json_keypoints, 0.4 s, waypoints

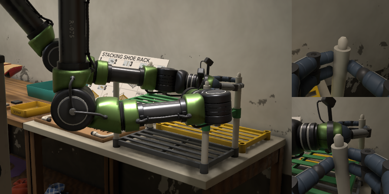R 494 -288 249, 92 38 -9, 38 -92 2, 14, tips 0 -15 144, 12 16 145, -12 16 146. L 686 -279 249, 90 -43 -8, -43 -90 -1, 14, tips 0 16 144, 12 -15 145, -12 -15 145. Base. Camera -610 -1019 541, 73 64 -22, 66 -75 1
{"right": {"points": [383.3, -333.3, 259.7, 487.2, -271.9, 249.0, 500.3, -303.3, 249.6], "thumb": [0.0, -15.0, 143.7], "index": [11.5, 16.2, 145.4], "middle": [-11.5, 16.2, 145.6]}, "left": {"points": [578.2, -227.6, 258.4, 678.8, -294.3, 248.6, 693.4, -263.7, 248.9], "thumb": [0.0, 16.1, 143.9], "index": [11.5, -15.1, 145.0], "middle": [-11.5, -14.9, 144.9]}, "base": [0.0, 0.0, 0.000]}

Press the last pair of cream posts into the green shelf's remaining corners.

{"right": {"points": [383.8, -332.6, 255.6, 490.1, -277.4, 243.2, 497.8, -295.9, 243.3], "thumb": [0.0, 2.4, 135.4], "index": [11.5, 1.5, 139.7], "middle": [-11.5, 1.5, 139.8]}, "left": {"points": [576.6, -226.3, 248.7, 680.0, -286.7, 235.6, 688.6, -268.6, 235.8], "thumb": [0.0, -2.1, 135.7], "index": [11.5, -1.2, 140.1], "middle": [-11.5, -1.1, 140.0]}}
